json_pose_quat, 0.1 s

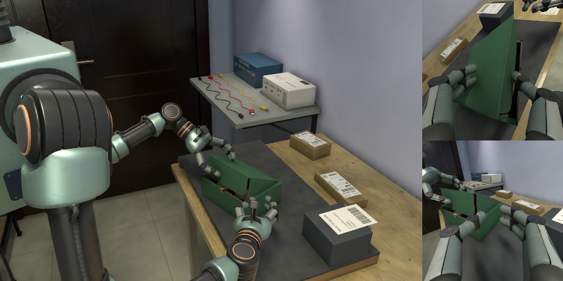R 523 -180 181, 83 56 -7, 56 -83 1, 24, tips 0 -21 146, 12 20 147, -12 20 147. L 583 32 180, 34 -74 -58, -93 -19 -30, 60, tips 0 41 146, 12 -35 146, -12 -36 146. Base. Camera -39 -684 772, 55 69 -47, 77 -64 -3
{"right": {"position": [0.523, -0.180, 0.181], "rotation": [0.196, -0.701, -0.216, -0.651], "gripper": 0.024, "thumb": [0.000, -0.021, 0.146], "index": [0.012, 0.020, 0.147], "middle": [-0.012, 0.020, 0.147]}, "left": {"position": [0.583, 0.032, 0.180], "rotation": [0.170, 0.647, -0.612, 0.423], "gripper": 0.060, "thumb": [0.000, 0.041, 0.146], "index": [0.012, -0.035, 0.146], "middle": [-0.012, -0.036, 0.146]}, "base": [0.000, 0.000, 0.000]}

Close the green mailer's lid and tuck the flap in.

{"right": {"position": [0.524, -0.180, 0.181]}, "left": {"position": [0.579, 0.032, 0.169], "rotation": [0.138, 0.630, -0.622, 0.444], "thumb": [0.000, 0.041, 0.145], "index": [0.012, -0.037, 0.146], "middle": [-0.012, -0.037, 0.146]}}
